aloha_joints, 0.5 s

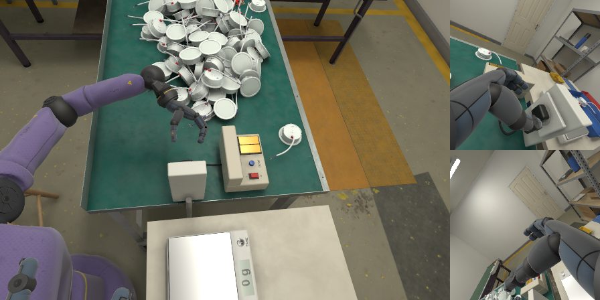R joints 137 14 -54 117 -129 93 -20, 435 53 530, 40 91 -7, 91 -40 -3, 83, tips 17 -11 104, 26 92 107, 7 92 107. L joints 42 72 -5 84 -55 71 -153, 567 434 179, -5 -92 -38, -98 -2 18, 61, tips 17 -2 106, 26 -79 106, 7 -79 106. Torso joints 147. Camera 554 29 852, 15 47 -87, 99 -12 11
[0.738, 1.255, -0.083, 1.465, -0.964, 1.231, -2.671, 0.74, 0.017, -0.002, 0.106, 0.026, -0.079, 0.106, 0.007, -0.079, 0.106, 2.384, 0.241, -0.934, 2.034, -2.251, 1.628, -0.355, 1.00, 0.017, -0.011, 0.104, 0.026, 0.092, 0.107, 0.007, 0.092, 0.107, 0.147]

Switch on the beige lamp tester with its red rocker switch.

[1.334, 1.058, -0.446, 1.386, -1.449, 1.452, -2.120, 1.00, 0.017, 0.011, 0.104, 0.026, -0.091, 0.107, 0.007, -0.091, 0.107, 2.386, 0.241, -0.933, 2.033, -2.250, 1.629, -0.356, 1.00, 0.017, -0.011, 0.104, 0.026, 0.092, 0.107, 0.007, 0.092, 0.107, 0.146]
